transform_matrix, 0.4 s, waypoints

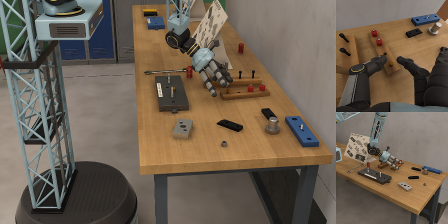R 725 -62 79, 75 -26 -61, -30 -95 4, 25, tips 0 -25 176, 30 122 160, 0 23 178, -30 122 160. Base. Camera 517 -1674 775, -2 88 -47, 100 2 -1
matrix: 0.594 -0.302 0.746 0.725 -0.153 -0.952 -0.263 -0.062 0.790 0.042 -0.612 0.079; gripper: 0.025; thumb: 0.000 -0.025 0.176; index: 0.030 0.122 0.160; middle: 0.000 0.023 0.178; ring: -0.030 0.122 0.160
base: 0.000 0.000 0.000

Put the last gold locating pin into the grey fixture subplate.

matrix: 0.594 -0.302 0.746 0.724 -0.154 -0.952 -0.263 -0.063 0.790 0.042 -0.612 0.052; gripper: 0.024; thumb: 0.000 -0.024 0.176; index: 0.030 0.125 0.157; middle: 0.000 0.021 0.178; ring: -0.030 0.125 0.156
